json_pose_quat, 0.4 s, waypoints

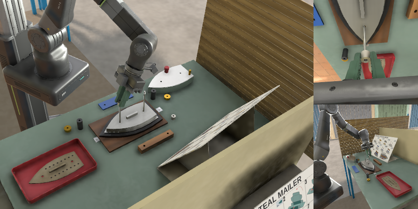R 508 -135 148, -17 -37 -91, 91 -41 0, 17. Base. Camera 1009 -903 1036, -30 65 -70, 87 48 7
{"arm": {"position": [0.508, -0.135, 0.148], "rotation": [0.113, 0.822, 0.531, -0.174], "gripper": 0.017}, "base": [0.000, 0.000, 0.000]}

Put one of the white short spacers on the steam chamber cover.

{"arm": {"position": [0.506, -0.135, 0.143], "rotation": [0.113, 0.822, 0.531, -0.173], "gripper": 0.000}}
